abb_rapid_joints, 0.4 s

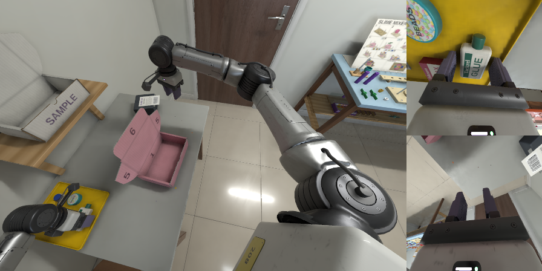R joints 83 43 -72 78 82 -103 -65, 614 -319 228, -2 -1 -100, 99 14 -2, 35. L joints 72 43 -90 87 77 -77 -15, 564 265 21, 0 0 -100, -87 -50 0, 68. Torso joints 306. Base. Camera 205 -51 640, 34 -39 -85, -75 -66 0
T_ROB_R: MoveAbsJ [82.9,42.9,-71.7,78.1,82.0,-103.2,-64.8], vmax, fine, tool0;
T_ROB_R: g_MoveTo 34.8;
T_ROB_L: MoveAbsJ [72.1,43.1,-90.0,87.0,77.4,-77.2,-15.0], vmax, fine, tool0;
T_ROB_L: g_MoveTo 67.7;
Set_torso [305.9];
Set_base [0.0,0.0,0.0];

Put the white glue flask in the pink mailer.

T_ROB_L: g_MoveTo 60.7;
Set_base [0.1,0.1,0.0];
